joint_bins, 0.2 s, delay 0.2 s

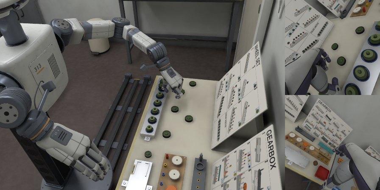R joints 4 112 17 120 98 -65 37, 460 -362 336, 0 0 -100, 100 0 0, 96, tips 15 -12 123, 21 106 124, 4 106 125, -13 107 122, -28 104 102. L joints 56 55 -64 103 64 -55 13, 574 222 54, 0 0 -100, -85 53 0, 30, tips 16 -16 107, 16 -79 107, 7 -43 74, -10 -40 65, -21 -39 59. Torso joints 657. Base. Camera 747 -654 872, -26 70 -67, 96 26 -9

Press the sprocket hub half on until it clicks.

129 127 128 128 128 128 128 255 128 128 128 128 128 128 128 128 128 128 128 128 128 128 128 125 128 132 105 153 129 84 80 128 128 128 128 128 128 128 128 128 128 128 128 128 128 128 128 128 128 128
